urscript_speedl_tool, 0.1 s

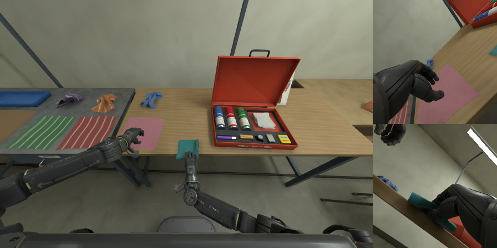R 7 618 319, -5 43 90, -2 -90 43, 0, tips 13 31 106, 19 45 106, 3 43 108, -10 39 102, -23 40 92. L -236 534 368, 6 94 34, -16 34 -93, 24, tips 13 -21 105, 18 -58 105, 3 -57 105, -10 -58 102, -23 -60 92. Base. Head 0 49. Camera 636, 0 75 66, 100 0 0

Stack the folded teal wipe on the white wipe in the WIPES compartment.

speedl(in_tool([-0.021, 0.080, -0.011, 0.24, -0.04, 0.03]), a=5) # right
rq_move(255) # right
set_thumb([0.000, 0.000, 0.000]) # right
set_index([0.000, 0.000, 0.000]) # right
set_middle([0.000, 0.000, 0.000]) # right
set_ring([0.000, 0.000, 0.000]) # right
set_little([0.000, 0.000, 0.000]) # right
speedl(in_tool([0.000, 0.000, 0.000, 0.00, 0.00, 0.00]), a=5) # left
rq_move(177) # left
set_thumb([0.000, 0.000, 0.000]) # left
set_index([0.000, 0.000, 0.000]) # left
set_middle([0.000, 0.000, 0.000]) # left
set_ring([0.000, 0.000, 0.000]) # left
set_little([0.000, 0.000, 0.000]) # left
set_base([0.000, 0.000, 0.00])
set_head([0.00, 0.00])
